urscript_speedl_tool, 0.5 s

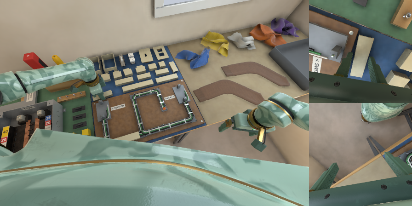R 330 532 142, 0 100 -1, -99 0 14, 110. L -284 622 364, -1 100 0, -41 0 91, 38. Base. Camera 646, 0 89 45, 100 0 0

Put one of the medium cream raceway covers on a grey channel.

speedl(in_tool([0.000, 0.000, 0.000, 0.00, 0.00, 0.00]), a=5) # right
rq_move(0) # right
speedl(in_tool([0.001, 0.000, -0.030, 0.00, 0.00, 0.00]), a=5) # left
rq_move(204) # left
set_base([0.000, 0.000, 0.000])
